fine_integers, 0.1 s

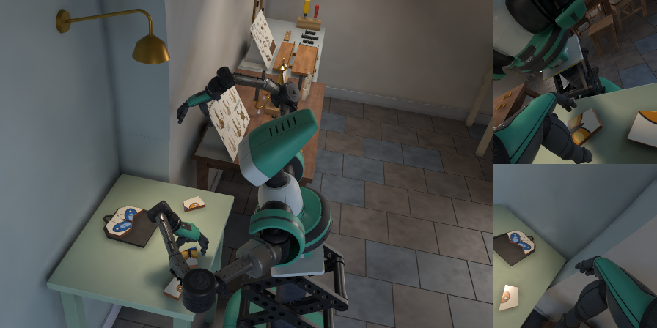R 434 -258 331, -1 0 -100, 100 0 -1, 96, tips 15 -12 123, 21 106 124, 4 106 125, -13 107 122, -28 104 102. L 373 136 36, 1 0 -100, 93 36 1, 84, tips 14 3 125, 23 -96 126, 6 -96 125, -10 -40 66, -21 -39 59. Base. Camera 186 1294 1294, 2 -81 -59, -99 -9 10
43421,-25775,33069,-22166,-22153,89,9600,1496,-1204,12306,2111,10565,12424,396,10633,12532,-1254,10669,12162,-2815,10436,10222,37324,13588,3642,17656,25863,81,8363,1448,266,12465,2349,-9591,12562,616,-9602,12524,-961,-4046,6571,-2101,-3940,5926,0,0,0

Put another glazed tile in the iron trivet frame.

43419,-25776,33074,-22168,-22154,86,9600,1492,-1200,12307,2112,10562,12425,393,10631,12533,-1256,10666,12164,-2816,10434,10224,37239,13529,3472,17651,25894,90,8193,1501,67,12464,2350,-9386,12563,616,-9343,12524,-961,-4045,6504,-2079,-3943,5938,-1,0,2
